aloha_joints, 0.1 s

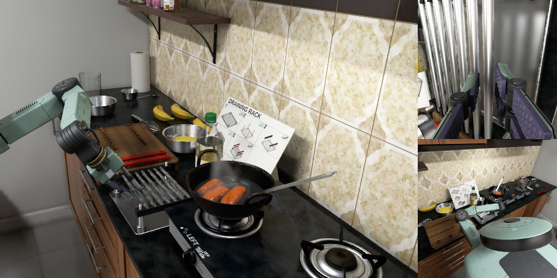R joints -13 113 83 116 102 97 -14, 652 -312 85, 61 2 -79, -79 -3 -61, 19. Torso joints 572. Base. Camera 364 -1334 699, 43 81 -39, 89 -46 4
[-0.226, 1.981, 1.441, 2.017, 1.781, 1.685, -0.253, 0.16, 0.572, 0.000, 0.000, 0.000]

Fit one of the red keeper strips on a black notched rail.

[-0.281, 1.991, 1.346, 2.016, 1.708, 1.670, -0.109, 0.27, 0.572, 0.000, 0.000, 0.000]
